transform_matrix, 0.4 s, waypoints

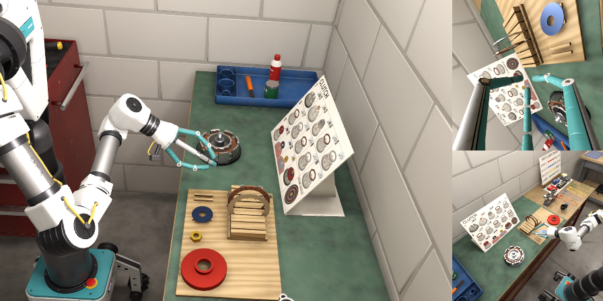R 517 9 140, 80 3 -60, -38 80 -47, 25, tips 0 -19 200, 16 9 199, -17 10 199. Base. Camera 531 -932 977, 2 77 -64, 100 2 7
matrix: -0.460 -0.384 0.801 0.517 -0.604 0.796 0.035 0.009 -0.651 -0.468 -0.598 0.140; gripper: 0.025; thumb: 0.000 -0.019 0.200; index: 0.016 0.009 0.199; middle: -0.017 0.010 0.199
base: 0.000 0.000 0.000

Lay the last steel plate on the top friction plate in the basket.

matrix: -0.669 -0.126 0.733 0.548 -0.186 0.983 0.000 -0.080 -0.720 -0.136 -0.680 0.148; thumb: 0.000 -0.019 0.199
